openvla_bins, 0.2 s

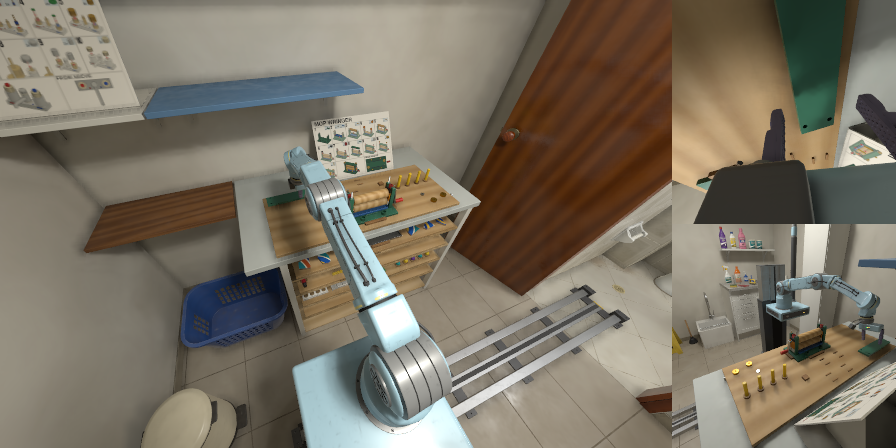R -160 -132 1000, -7 55 83, -35 -79 50, 72. Base. Camera 1544, 0 -70 -72

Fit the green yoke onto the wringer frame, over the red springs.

110 138 133 130 128 128 254 128 128 128
